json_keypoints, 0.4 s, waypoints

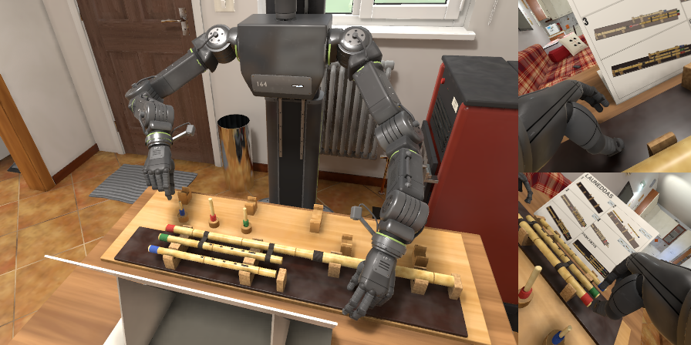R 579 -176 129, 25 18 -95, 90 31 29, 10, tips 13 23 104, 13 56 105, 6 36 62, -8 33 55, -18 33 50. L 704 269 36, 11 -37 -92, -99 1 -13, 52, tips 13 -7 104, 20 -71 105, 5 -71 105, -8 -34 55, -18 -33 50. Base. Camera 1132 227 632, -78 -25 -57, -27 96 -4
{"right": {"points": [549.0, -197.7, 243.5, 564.9, -180.8, 124.8, 592.4, -171.4, 133.7], "thumb": [12.5, 22.9, 104.3], "index": [12.6, 55.6, 105.0], "middle": [5.7, 36.1, 62.0], "ring": [-8.2, 33.4, 55.4], "little": [-18.0, 33.2, 49.6]}, "left": {"points": [690.2, 313.8, 146.5, 668.4, 269.2, 31.5, 739.6, 268.8, 40.6], "thumb": [13.1, -7.0, 104.2], "index": [19.7, -71.3, 105.3], "middle": [5.0, -71.3, 105.3], "ring": [-8.1, -33.5, 55.0], "little": [-17.8, -32.7, 49.9]}, "base": [0.0, 0.0, 0.000]}

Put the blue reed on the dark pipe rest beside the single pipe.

{"right": {"points": [523.1, -150.3, 242.3, 547.3, -172.9, 126.0, 573.1, -158.4, 132.5], "thumb": [12.0, 22.4, 104.2], "index": [12.4, 55.9, 105.0], "middle": [5.5, 36.2, 62.1], "ring": [-8.2, 33.6, 55.0], "little": [-17.4, 33.2, 49.6]}, "left": {"points": [688.8, 312.5, 135.2, 667.5, 268.1, 19.9, 739.7, 267.5, 29.8], "thumb": [5.9, -5.0, 103.8], "index": [20.6, -70.8, 105.4], "middle": [5.0, -70.7, 105.3], "ring": [-8.1, -33.6, 55.1], "little": [-17.6, -32.7, 50.0]}, "base": [0.0, 0.1, 0.001]}
